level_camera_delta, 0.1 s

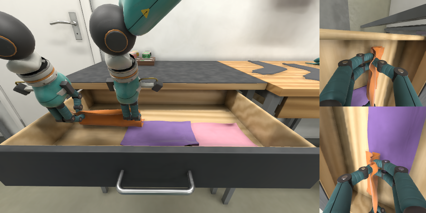R -78 205 340, -1 91 42, 2 42 -91, 0, tips 0 -5 142, 12 9 145, -12 7 144. L -254 211 336, 0 90 43, 0 -43 90, 0, tips 0 6 142, 12 -7 145, -12 -5 144. Base. Head 0 29. Camera 944, 0 48 88, 100 0 0

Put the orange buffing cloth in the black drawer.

R500510489497500500500t500520488i500481491m500484492 L500511489497500500500t500480488i500517491m500516492 B500500500 E500500
